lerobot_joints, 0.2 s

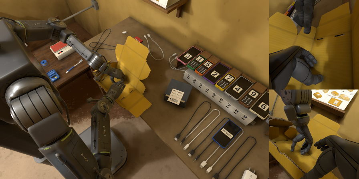R joints -10 43 -48 129 -25 -35 67, 339 -57 925, 31 39 -87, 86 27 42, 81, tips 13 -11 103, 18 89 104, 3 90 106, -10 90 103, -23 88 86. L joints 52 33 -97 108 23 -54 51, 401 19 867, -2 8 -100, -74 67 7, 30, tips 13 -18 105, 18 -61 105, 4 -60 105, -10 -61 102, -23 -63 92. Torso joints 849. Base. Camera 167 -533 1668, 29 46 -84, 77 -64 -9
{"right_j1.pos": -10.2, "right_j2.pos": 42.9, "right_j3.pos": -47.8, "right_j4.pos": 128.6, "right_j5.pos": -25.4, "right_j6.pos": -35.3, "right_j7.pos": 67.0, "right_grip.pos": 100, "right_thumb_x.pos": 13.0, "right_thumb_y.pos": -10.9, "right_thumb_z.pos": 102.9, "right_index_x.pos": 17.6, "right_index_y.pos": 88.6, "right_index_z.pos": 104.4, "right_middle_x.pos": 3.2, "right_middle_y.pos": 89.9, "right_middle_z.pos": 105.6, "right_ring_x.pos": -10.0, "right_ring_y.pos": 89.5, "right_ring_z.pos": 102.7, "right_little_x.pos": -23.5, "right_little_y.pos": 88.0, "right_little_z.pos": 85.6, "left_j1.pos": 52.3, "left_j2.pos": 32.7, "left_j3.pos": -96.9, "left_j4.pos": 107.8, "left_j5.pos": 22.6, "left_j6.pos": -54.1, "left_j7.pos": 51.2, "left_grip.pos": 38, "left_thumb_x.pos": 12.6, "left_thumb_y.pos": -17.8, "left_thumb_z.pos": 104.6, "left_index_x.pos": 17.5, "left_index_y.pos": -61.2, "left_index_z.pos": 105.2, "left_middle_x.pos": 3.8, "left_middle_y.pos": -60.3, "left_middle_z.pos": 105.3, "left_ring_x.pos": -10.3, "left_ring_y.pos": -60.9, "left_ring_z.pos": 102.2, "left_little_x.pos": -22.9, "left_little_y.pos": -62.9, "left_little_z.pos": 91.8, "t1.pos": 849.4, "forward.pos": 0.0, "left.pos": 0.0, "turn_left.pos": 0.0}

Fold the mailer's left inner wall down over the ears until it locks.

{"right_j1.pos": -2.3, "right_j2.pos": 43.5, "right_j3.pos": -51.4, "right_j4.pos": 128.1, "right_j5.pos": -16.4, "right_j6.pos": -40.0, "right_j7.pos": 62.1, "right_grip.pos": 100, "right_thumb_x.pos": 13.0, "right_thumb_y.pos": -10.8, "right_thumb_z.pos": 102.9, "right_index_x.pos": 17.9, "right_index_y.pos": 89.0, "right_index_z.pos": 104.5, "right_middle_x.pos": 3.2, "right_middle_y.pos": 90.0, "right_middle_z.pos": 105.6, "right_ring_x.pos": -10.1, "right_ring_y.pos": 89.1, "right_ring_z.pos": 102.6, "right_little_x.pos": -23.4, "right_little_y.pos": 88.2, "right_little_z.pos": 85.7, "left_j1.pos": 52.0, "left_j2.pos": 32.0, "left_j3.pos": -97.6, "left_j4.pos": 105.8, "left_j5.pos": 23.4, "left_j6.pos": -54.3, "left_j7.pos": 50.6, "left_grip.pos": 41, "left_thumb_x.pos": 12.7, "left_thumb_y.pos": -17.8, "left_thumb_z.pos": 104.6, "left_index_x.pos": 17.7, "left_index_y.pos": -66.0, "left_index_z.pos": 106.3, "left_middle_x.pos": 3.8, "left_middle_y.pos": -60.3, "left_middle_z.pos": 105.3, "left_ring_x.pos": -10.4, "left_ring_y.pos": -60.8, "left_ring_z.pos": 102.2, "left_little_x.pos": -22.7, "left_little_y.pos": -63.1, "left_little_z.pos": 92.0, "t1.pos": 848.3, "forward.pos": 0.0, "left.pos": 0.0, "turn_left.pos": 0.0}
